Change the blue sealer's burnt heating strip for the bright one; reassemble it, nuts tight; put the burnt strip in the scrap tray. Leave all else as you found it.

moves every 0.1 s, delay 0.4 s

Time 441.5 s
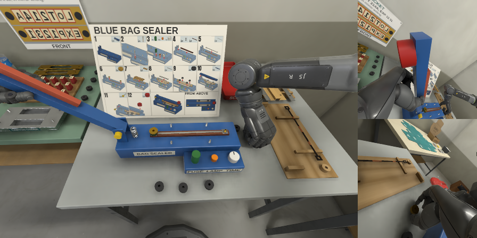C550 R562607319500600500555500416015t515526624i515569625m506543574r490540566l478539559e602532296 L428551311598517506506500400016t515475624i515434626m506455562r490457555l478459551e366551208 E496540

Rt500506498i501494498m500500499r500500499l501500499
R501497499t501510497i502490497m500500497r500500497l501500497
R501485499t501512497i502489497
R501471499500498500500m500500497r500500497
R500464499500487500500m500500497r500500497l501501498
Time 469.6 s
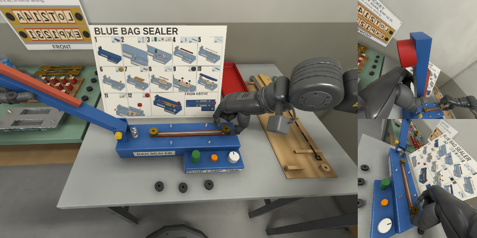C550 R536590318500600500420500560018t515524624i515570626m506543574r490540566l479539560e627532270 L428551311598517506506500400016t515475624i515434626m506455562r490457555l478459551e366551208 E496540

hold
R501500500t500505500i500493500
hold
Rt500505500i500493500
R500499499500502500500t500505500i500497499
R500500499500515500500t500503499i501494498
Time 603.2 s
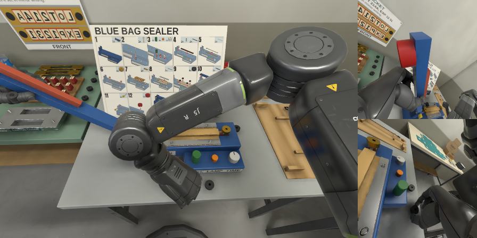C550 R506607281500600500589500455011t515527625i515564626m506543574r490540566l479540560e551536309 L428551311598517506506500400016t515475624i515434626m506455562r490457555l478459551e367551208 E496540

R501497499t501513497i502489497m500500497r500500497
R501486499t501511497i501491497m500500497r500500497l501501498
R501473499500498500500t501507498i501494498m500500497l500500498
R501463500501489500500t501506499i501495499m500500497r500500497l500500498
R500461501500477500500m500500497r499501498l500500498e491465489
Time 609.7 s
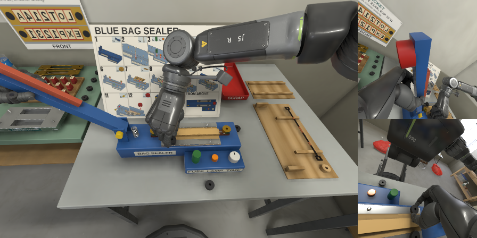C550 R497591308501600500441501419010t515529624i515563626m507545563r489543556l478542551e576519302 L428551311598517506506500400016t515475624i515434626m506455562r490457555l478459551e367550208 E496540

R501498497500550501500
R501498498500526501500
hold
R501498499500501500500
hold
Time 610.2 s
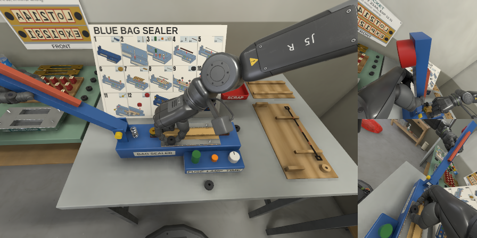C550 R497590308500600499401500512010t515529624i515563626m507545563r489543556l478542551e578494284 L428551311598517506506500400016t515475624i515434626m506455562r490457555l478459551e366551208 E496540

R501498498
hold
hold
hold
R501497498t502508498i501493498
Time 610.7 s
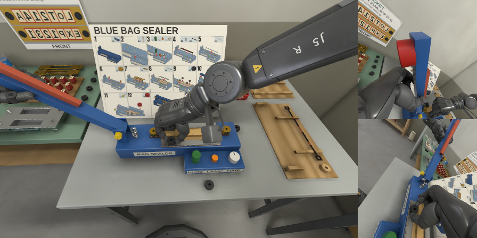C550 R497590308500600499402500519010t516529624i515563626m507545563r489543556l478542551e576492283 L428551311598517506506500400016t515475624i515434626m506455562r490457555l478459551e366551208 E496540

R500496497501496500500t500502500i500498500
R499496497500475500500t500499500i500501500
R500497498500452500500t500499500i500501500
R503498502500441501500t501499500i500502500
R502499502500439501500t500498500i499503500
R501499500500437500500t500496500i500506500m500500502r500499502l500499501e471537530
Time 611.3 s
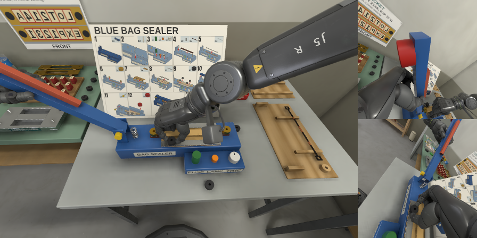C550 R497590307501600500401501513012t515528625i515564626m507545563r489543556l478542551e580496286 L428551311598517506506500400016t515475624i515434626m506455562r490457555l478459551e366550208 E496540

R501499498500437500500t499498500i500505499m500497504r500498504l501497503
R501499498500437500500m500498508r500499503l500499504
R502500499500438500500i500501500m499499507r500499506l501499503
R502499499500437499500i500499500m499501506l500501504e448508507
R501499499501438499500r500499505l501499504
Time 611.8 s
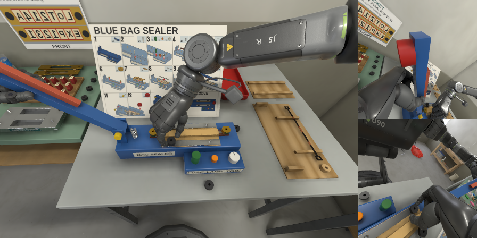C550 R497590307500600500432500427017t516525625i515568626m507545563r489543557l478541551e579518301 L428551311598517506506500400016t515475624i515434626m506455562r490457555l478459551e366550208 E496540

R501499499501437499500r500500502l501499504
R502499499501437499500m500501502r500500502e466497496
R502499499501438500500
R501499499501438500500
R501499499501437500500
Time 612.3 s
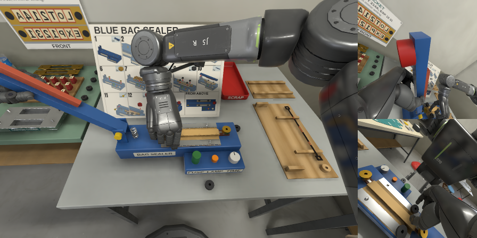C550 R497589307499600500536500407018t515524625i515571625m506543572r490540564l478540557e556525306 L428551311598517506506500400016t515475624i515434626m506455562r490457555l478459551e367550208 E496540

R501498499501438500500e498479491
R501498499501439500500e502462483
R501499499500439499500e510464484
R501498499500437499500
R502499498500438500500e537498501
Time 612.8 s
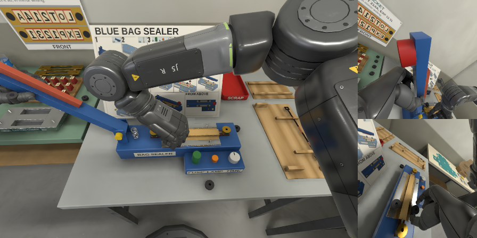C550 R497590308499600500600501504019t515524625i515571625m506544574r490540566l479539560e546520304 L428551311598517506506500400016t515475624i515434626m506455562r490457555l478459551e367551208 E496540

R502499499500438501500
R501499499500439500500
R501498499501438500500
R501499499500439501500e563517493
R501499499500443501500
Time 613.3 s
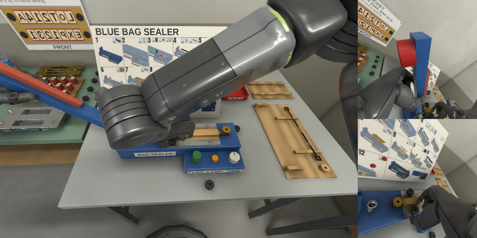C550 R497590308500600499540500592019t515524625i515571625m506544574r490540566l479539560e561512301 L428551312598517506506500400016t515475624i515434626m506455562r490457555l478459551e367551209 E496540

R501499500500449501500
R501498501501461501500e530511491
R501499501500480501500
R500498500500494501500
hold
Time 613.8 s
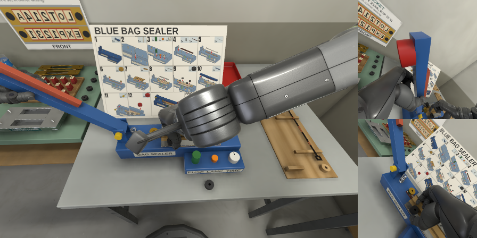C550 R497590307501600499446501584019t515524625i515571625m506544574r490540566l479539560e586517299 L428551311598517506506500400016t515475624i515434626m506455562r490457555l478459551e366551208 E496540

R501499500
hold
Rt500506500i500495500
R501500499i501490500
Ri500495500
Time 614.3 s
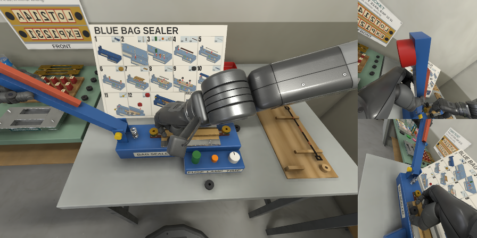C550 R497589307500600500420500560019t515524625i515571625m506544574r490540566l479539560e594520296 L428551311598517506506500400016t515475624i515434626m506455562r490457555l478459551e366551208 E496540

R501500499t500500499i500495500
R501500499500509500500t500504499i500498499e495503504
R501500499500527499500t501508498i501493498m500500498r500500498l500501498
R501499499500543499500t501513497i501490497m500500497r500500497l501500497
R500499499500554500500l501501497
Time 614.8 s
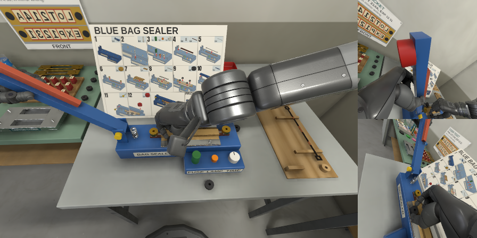C550 R497590307500600500420500560011t515528625i515564626m506544574r490540566l479539560e594521297 L428551311598517506506500400016t515475624i515434626m506455562r490457555l478459551e366551208 E496540

R500499500500560500500i501489497m500500497r500500497l501501497e438482510
R501499500500562500500t503511497m500500497r500500497
R501499500500563499500t504512497i502490497m500500497l500500498
R501499500500563499500m500500497r500500497l500500498
R500499499500563499500e451501500
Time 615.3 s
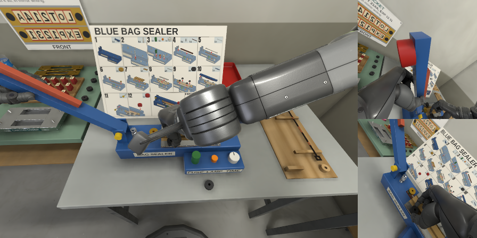C550 R497590308500600499462501593009t514529624i515563625m506544572r490540563l479539557e581518301 L428551311598517506506500400016t515475624i515434626m506455562r490457555l478459551e366551208 E496540

R500500500500563499500m500500497r500501497l500501498e458498496
R500499500500563500500e471511502
R500499500500564500500i501490497m500500497r500501498l500501498e484527510
R501500501500563500500
R501500501500563500500t505510498m500501497r500501499l500501499e500523509
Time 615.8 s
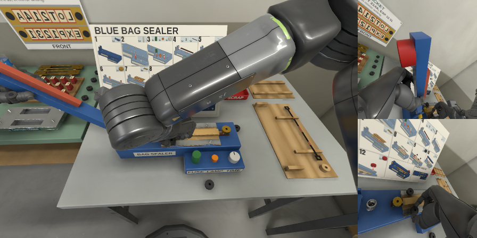C550 R497590307500600499574500567009t513529624i516563625m506544567r490540559l478540553e549514302 L428551311598517506506500400016t515475624i515434626m506455562r490457555l478459551e366551208 E496540

R501499500500563500500
R501500500499563501500
R501500501500563501500r500501499
R501499501500564501500
R501499501500564501500
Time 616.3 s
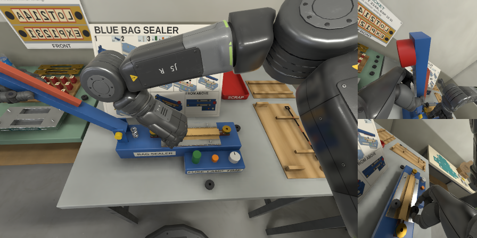C550 R498590307501600501596500472009t513530624i515564625m506545564r490542557l478541551e546523305 L428551311598517506506500400016t515475624i515434626m506455562r490457555l478459551e367550208 E496540

R501499501500563501500
R501499501500563502500e551490491
R501499501500564502500
R501499500500564502500
R501499500500563501500
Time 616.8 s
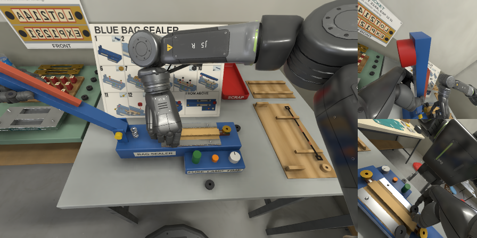C550 R497590307501600500506500400009t515531624i515564626m506545562r490543556l478542551e565526307 L428551311598517506506500400016t515475624i515434626m506455562r490457555l478459551e367550208 E496540

R501499500500564501500t501509497i502488496e527458469
R500499499501562501500
R500498499501559502500
R501498500501541502500
hold
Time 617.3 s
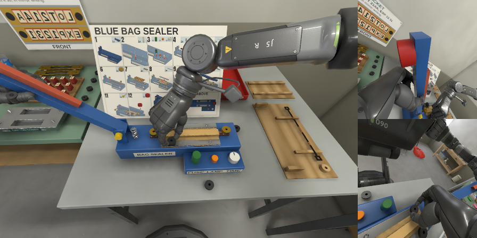C550 R497590307502600499413501451009t516531624i515564625m506545562r490543556l478542551e586514297 L428551311598517506506500400016t515475624i515434626m506455562r490457555l478459551e366551208 E496540

R502498500501505501500
hold
R501498500
Rt502509498i501491498
Rt500504499i500496499
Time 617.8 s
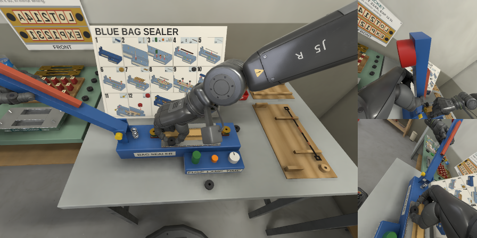C550 R497591308501600499402501518010t515529624i516562625m506545562r490543556l478542551e579494285 L428551312598517506506500400016t515475624i515434626m506455562r490457555l478459551e367551209 E496540

Rt500499500i500501500
Rt500499500
Rt500498500i500502500
Rt500498500i500502500
Rt500497500i500503500
Rm500499502r500499501l500499501
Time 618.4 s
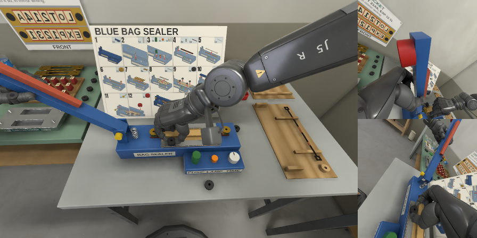C550 R497590308500600500402500519012t516528624i516565625m506545562r490543556l478542551e578493284 L428551312598517506506500400016t515475624i515434626m506455562r490457555l478459551e366551208 E496540

Rt500498500i500503500m500499505r500497503l500500503
Rm500499506r500498506l500499504
R501499499500498500500m500500506r500500505l501497504
R500499498500479500500m500500506r500500503l501498505e520528519
R501499499500456500500m500500502r500500502
R503500501500442500500m500500502r500500502
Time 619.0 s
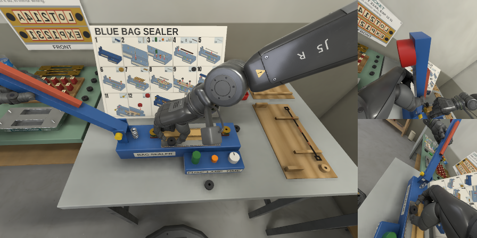C550 R497590308500600500402500519017t515525624i516569625m506544567r490540559l478541554e578493284 L428551312598517506506500400016t515475624i515434626m506455562r490457555l478459551e366551208 E496540

R503500502500438500500m500500502r500500502l500500502
R501499500499438500500r500500502 Lt501486496
R500499499499437500500m500500502r500500502e457528525
R500499498500438500500
R500499498500438500500
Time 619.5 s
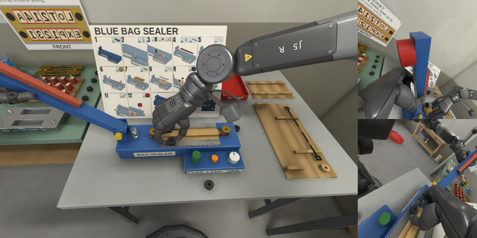C550 R497590307501600500409501458017t515524624i516569625m506544572r490541563l478539558e587512295 L428551311598517506506500400016t515475624i515434626m506455562r490457555l478459551e366551208 E496540

R501499499500437500500
R501499499501437499500
R501499499501438499500e457499499
R500499499501437499500e460489494
R500499499501437500500e469483491
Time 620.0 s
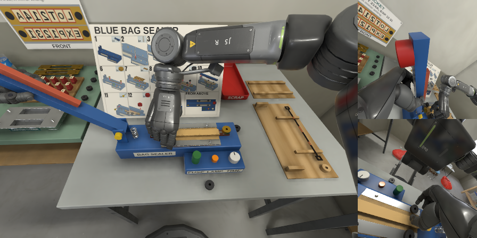C550 R497590307499600499510499401017t515524624i516569625m506544574r490541566l478539560e562528307 L428551311598517506506500400016t514475624i515434626m506455562r490457555l478459551e367550208 E496540

R501499499501438500500
R502499499501438500500
R501500499501438500500e496484493 Lt504486497
R500499499501438500500e500464484
R501498499501437499500e507461482
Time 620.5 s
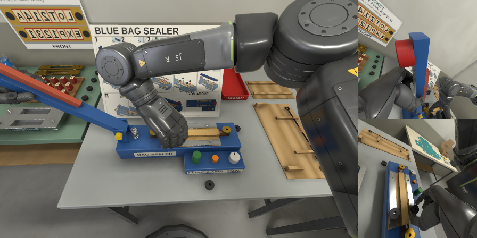C550 R497590308499600499590500456017t515524624i516569625m506544574r490541566l478539560e548525306 L428551311598517506506500400016t514475624i515434626m506455562r490457555l478459551e367551208 E496540

R501498498500438499500
R501499499499438500500
R501499500500438501500
R502498499500438501500
R501499498500438500500
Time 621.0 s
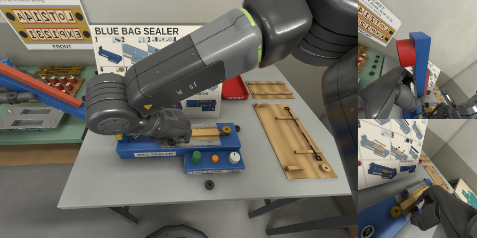C550 R497590308500600500571500570017t515524624i516569625m506544574r490541566l478539560e550511300 L428551311598517506506500400016t515476624i515434626m506455562r490457555l478459551e367551209 E496540

R501499499501438500500
R501499499501442501500e559518491
R502499500500448501500
R501498500500458501500
R500499501500476501500
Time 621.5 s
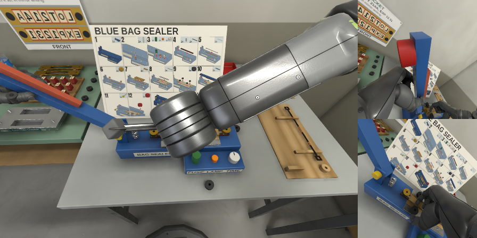C550 R497590307501600499479501598017t515524624i516569625m506544574r490541566l478539560e572513300 L428551311598517506506500400016t515476624i515434626m506455562r490457555l478459551e366551208 E496540

R500499501500492501500
hold
hold
hold
hold
